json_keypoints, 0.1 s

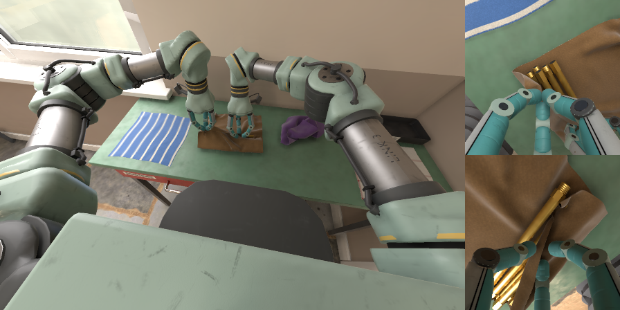R 510 56 782, -30 -8 -95, -91 -26 31, 18, tips 0 -17 146, 15 9 147, -15 8 147. L 479 182 834, 0 0 -100, 99 11 -1, 0, tips 0 7 148, 7 -5 148, -8 -4 148. Base. Head 10 56. Camera 96 14 1247, 55 10 -83, 17 -99 0
{"right": {"points": [546.1, 66.3, 896.1, 527.2, 61.0, 776.2, 492.5, 51.2, 788.1], "thumb": [0.0, -17.4, 146.3], "index": [14.6, 8.6, 146.6], "middle": [-14.5, 8.1, 146.6]}, "left": {"points": [479.8, 182.0, 953.8, 489.4, 182.7, 833.7, 469.0, 180.4, 833.9], "thumb": [0.0, 7.1, 148.4], "index": [6.7, -5.1, 148.2], "middle": [-8.2, -4.1, 147.9]}, "base": [0.0, 0.0, 0.000], "head": [0.173, 0.976]}

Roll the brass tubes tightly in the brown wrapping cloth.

{"right": {"points": [549.8, 67.4, 894.8, 527.5, 61.1, 776.1, 499.9, 53.3, 785.5], "thumb": [0.0, -13.4, 146.3], "index": [10.6, 5.6, 146.6], "middle": [-10.0, 6.2, 146.6]}, "left": {"points": [479.8, 181.9, 953.9, 513.6, 185.5, 833.7, 445.0, 177.6, 834.1], "thumb": [0.0, -26.5, 123.5], "index": [-32.6, 18.6, 109.6], "middle": [29.4, 16.9, 110.7]}}
